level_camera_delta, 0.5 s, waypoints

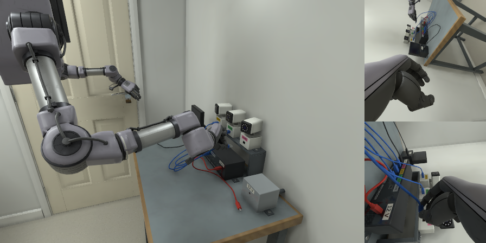R 160 363 665, 73 61 32, -15 -31 94, 0, tips 14 38 124, 22 60 127, 5 43 121, -12 43 56, -28 40 51. L -325 362 1361, 51 81 29, -64 13 75, 29, tips 15 -25 124, 22 -69 125, 5 -69 125, -11 -40 66, -27 -38 59. Base. Camera 514, 0 37 93, 100 0 0

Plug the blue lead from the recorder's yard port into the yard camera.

R542503525501488496500t507525490i498474490m500496498r500501500l500500500 L500500500500500500499t500499500i500500500m500500500r500500499l500500500
